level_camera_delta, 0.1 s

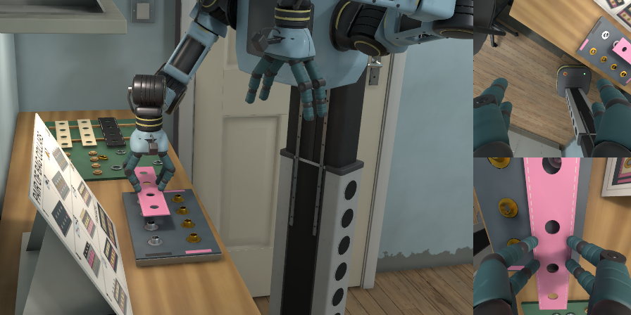R -173 563 1359, 0 100 1, -97 0 -25, 36, tips 19 -25 130, 19 27 131, -19 27 131, -19 -25 131. L 100 284 1083, 0 100 0, -72 0 69, 112, tips 19 66 131, 19 -66 131, -19 -66 131, -19 66 131. Base. Camera 1494, 2 34 94, 100 -5 0

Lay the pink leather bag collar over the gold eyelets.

R560504450499500500485t500515496i500477493m500477492r500523493 L501500500500500500500 B500500500
